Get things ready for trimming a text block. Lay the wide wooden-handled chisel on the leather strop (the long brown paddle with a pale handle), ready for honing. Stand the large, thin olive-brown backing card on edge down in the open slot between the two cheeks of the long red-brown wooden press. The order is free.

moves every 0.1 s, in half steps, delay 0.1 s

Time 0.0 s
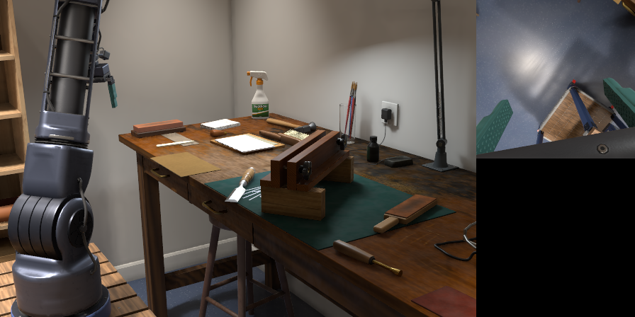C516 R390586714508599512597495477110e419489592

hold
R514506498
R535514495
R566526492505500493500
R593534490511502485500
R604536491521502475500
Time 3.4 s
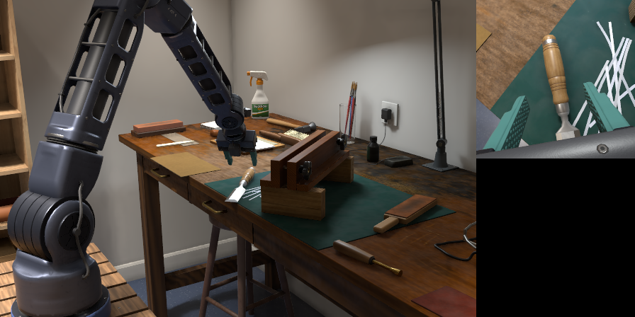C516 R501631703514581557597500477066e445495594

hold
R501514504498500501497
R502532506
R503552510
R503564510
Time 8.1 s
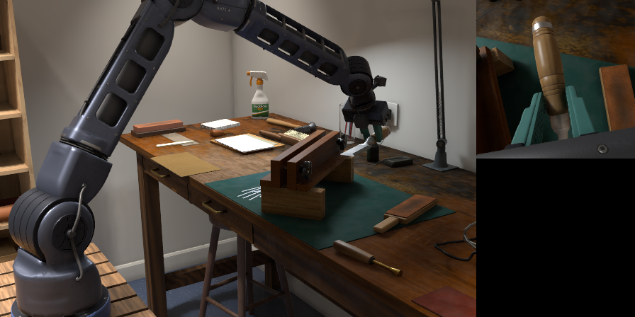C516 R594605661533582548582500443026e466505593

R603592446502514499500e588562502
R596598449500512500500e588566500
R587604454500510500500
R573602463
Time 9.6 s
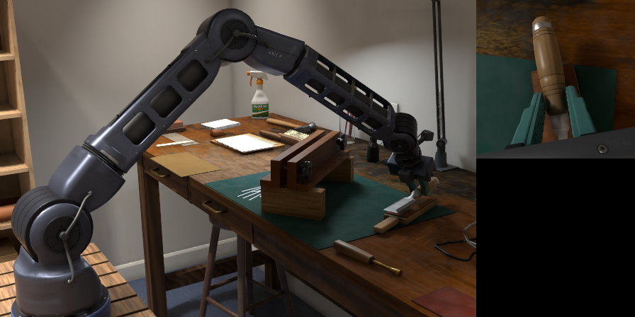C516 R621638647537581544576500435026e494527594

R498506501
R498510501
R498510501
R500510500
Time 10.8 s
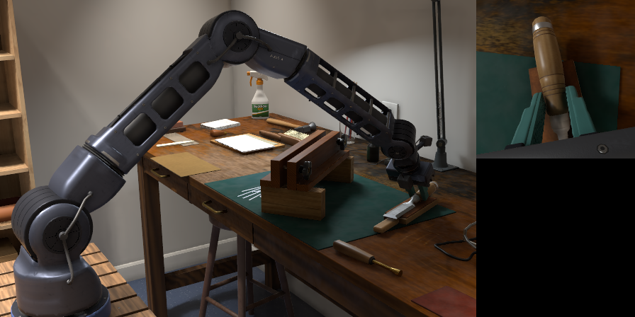C516 R621642647538581545576500435026e496528593

hold
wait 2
R500500500500500500530
hold
hold
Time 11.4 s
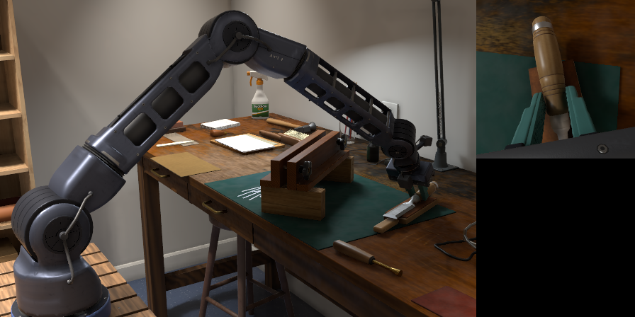C516 R621642647538581545576500435026e496528593

hold
hold
hold
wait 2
R498478501
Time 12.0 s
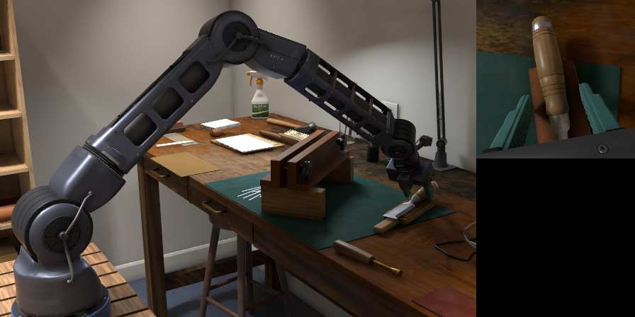C516 R621642647538581545576500435056e496528593

R498456501
R491426505
R482406510499500498500
R463390518497498497500
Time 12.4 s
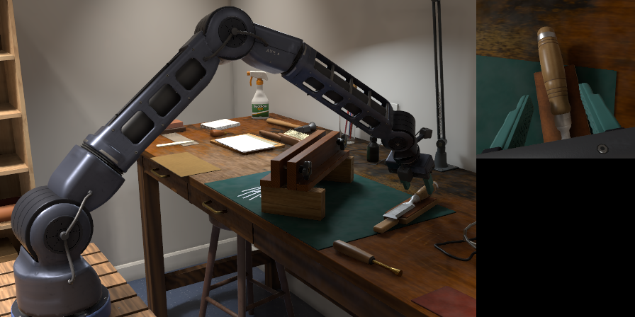C516 R621635647538581545576500435056e493526594

R445378530496496493500
R427378535494494487500
R412384542492492481500
R401398546488490476500
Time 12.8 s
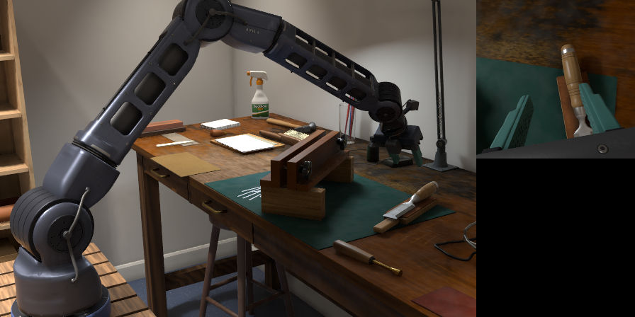C516 R612616652541580544577495437056e482516594

R390410550487488472500
R383424553486486470500
R377434555487486469500
R374446558487486469500
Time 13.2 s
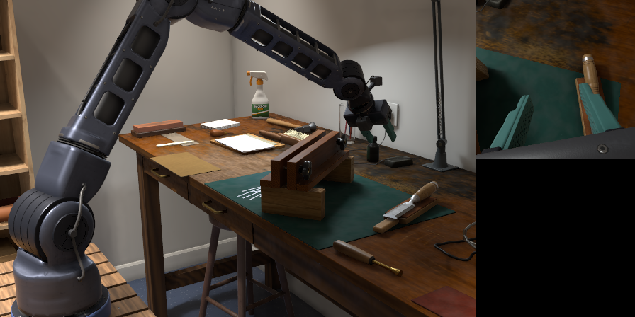C516 R595602659550576541579479443056e463504594

R368456560487488469497
R367466559489488468497
R365474560490488469500
R368482560491486471500
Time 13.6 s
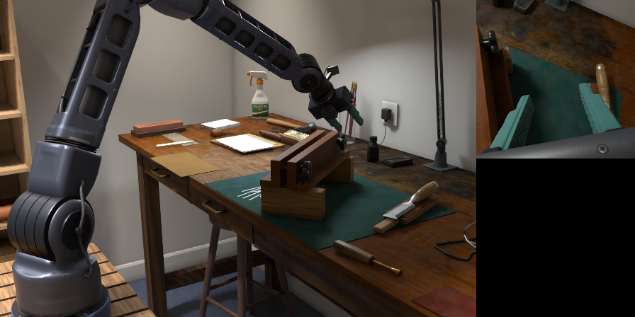C516 R574595669560569541578462450056e444495593

R371488561491486471500
R371494561493486470500
R368496560493486470496
R365502563493486467500
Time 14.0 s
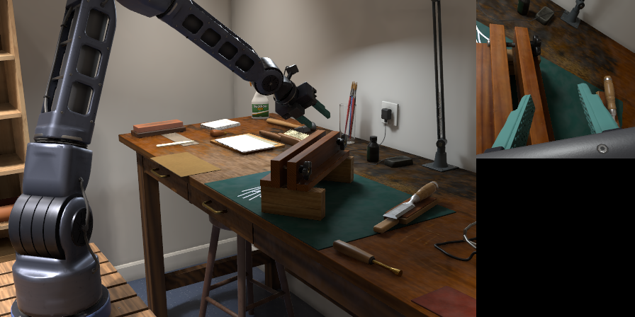C516 R554593678567560543574447458049e428491594

R363506564493486467500
R362510565494484468500
R365514566496484467497
R365518566496482467500
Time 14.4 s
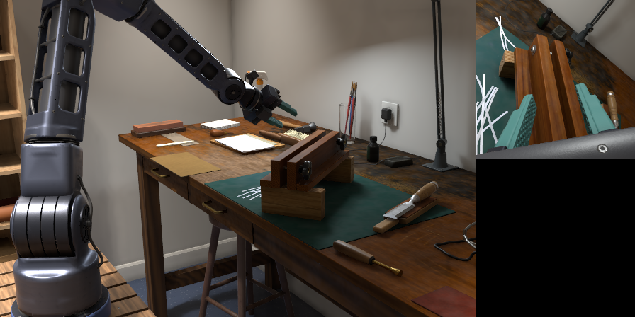C516 R532594688574549547566433466046e413491597

R363522567496482467500
R363524567497480469500
R363526567497480469496
R364530569497480469500
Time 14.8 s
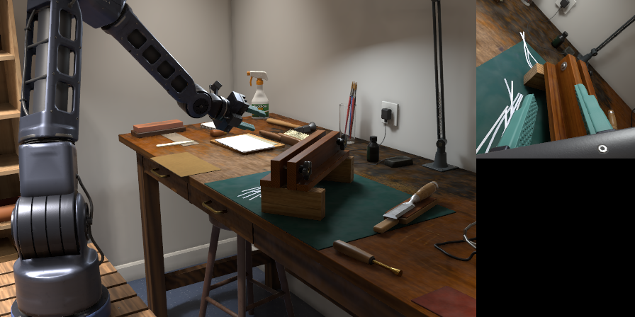C516 R511597699576537553556422474042e403492599

R366534570497478469500
R366536570497478469500
R367538569497476469500e434538552
R366542570496476470500e430544556
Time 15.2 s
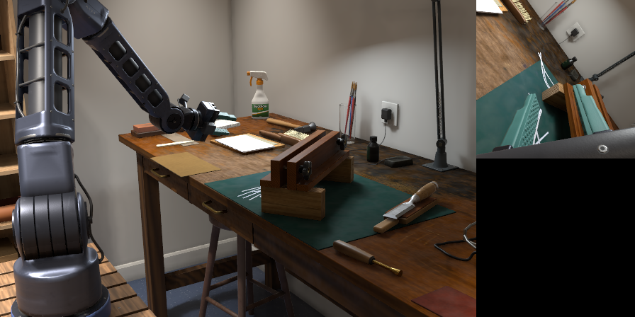C516 R490603709575525561545413481042e394496605

R367544572496474470497e426550559
R368548573496474470500
R370552572496472470500
R371556573496472470500
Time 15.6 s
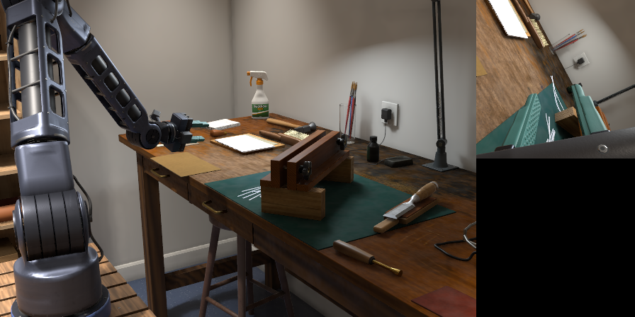C516 R469610721569514571531406489039e383503614

R374558574496472470500
R377562577496472470500
R379566577494472471500e428580560
R383574579493474472500
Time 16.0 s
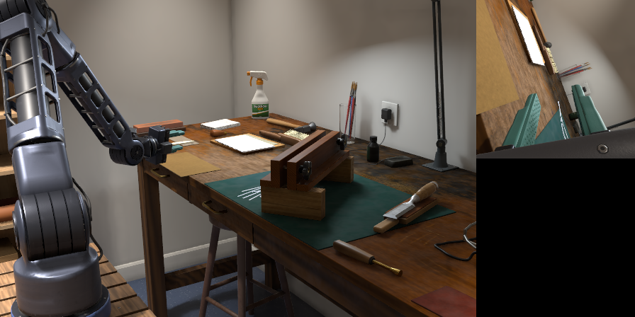C516 R449619732559505580517402494039e373513624

R388578578494476474500
R400586580495480478500
R413594583497484484500
R442596580497490490500
